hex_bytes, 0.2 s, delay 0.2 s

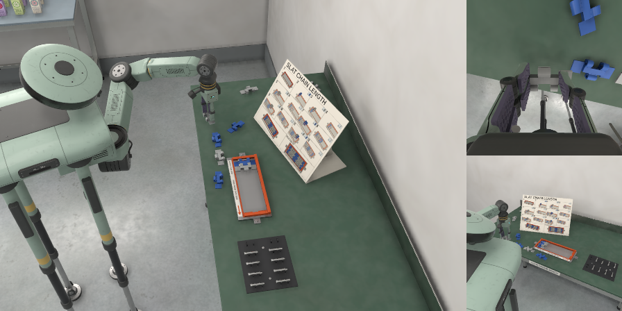R -108 1400 1558, 0 100 0, 40 0 -92, 42. Base. Camera 2349, 0 73 68, 100 1 0

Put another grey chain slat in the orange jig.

7959417FE805804387B67800800800
